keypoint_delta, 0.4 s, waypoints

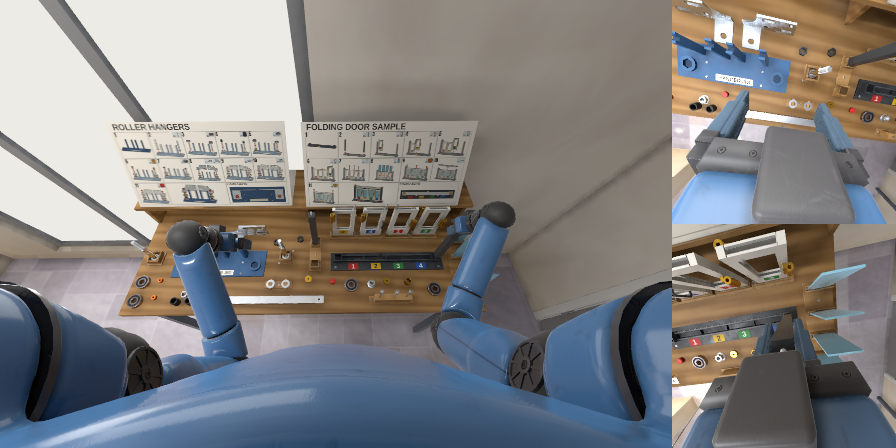R 417 729 426, 0 94 34, 100 0 1, 28. L -321 663 338, 0 92 39, 100 0 0, 94. Base. Head 0 58. Camera 956, 0 85 53, 100 0 0

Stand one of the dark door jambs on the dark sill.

R500510499527499500473499499 L500500500 B500500500
